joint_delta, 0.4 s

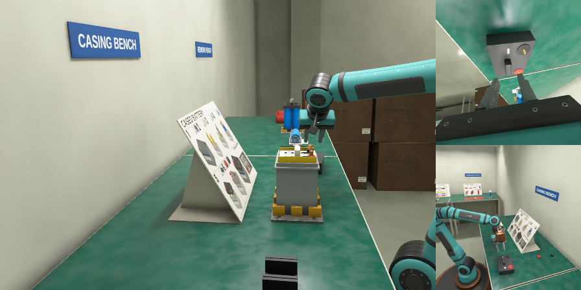R joints 21 -29 127 -35 65 72, 364 -242 123, 10 -60 -80, 99 13 3, 38. Camera 350 1092 403, 25 -94 -22, -97 -25 -4

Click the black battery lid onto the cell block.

R491547497437547632500
